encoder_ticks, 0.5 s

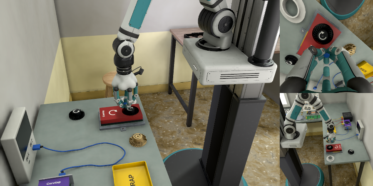R joints -16 28 128 1 24 -62, 447 117 107, 0 1 -100, 20 98 1, 12, tips 0 -13 146, 13 -4 147, 8 12 146, -8 11 147, -13 -4 146. Torso joints 753. Base. Camera 448 994 686, -6 -85 -52, -100 7 0
1860,2369,3502,2057,2318,1338,12,0,-13,146,13,-4,147,8,12,146,-8,11,147,-13,-4,146,753,0,0,2048

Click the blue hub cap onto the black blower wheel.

1911,2385,3553,2051,2253,1292,9,0,7,133,-15,6,126,-8,-11,125,10,-13,125,15,4,126,753,0,0,2048
